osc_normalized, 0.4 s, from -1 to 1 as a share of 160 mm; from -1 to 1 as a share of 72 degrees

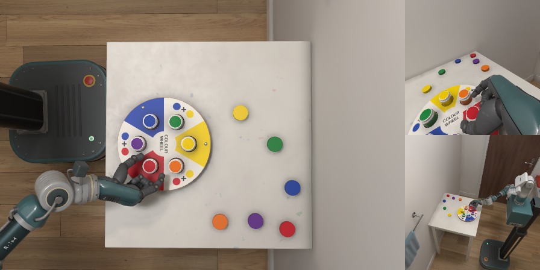R 438 -209 65, 54 53 -65, 70 -72 -1, 33, tips 14 13 124, 15 80 125, 7 44 68, -10 42 60, -22 41 54. Camera 589 -172 1052, -2 3 -100, 100 -4 -3

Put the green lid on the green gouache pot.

[0.447, 0.060, 0.098, -0.013, 0.012, -0.047, 0.28, 0.000, 0.000, 0.000, 0.000, 0.000, 0.000, -0.001, -0.010, 0.024, 0.000, 0.005, 0.004, -0.006, 0.005, 0.000]
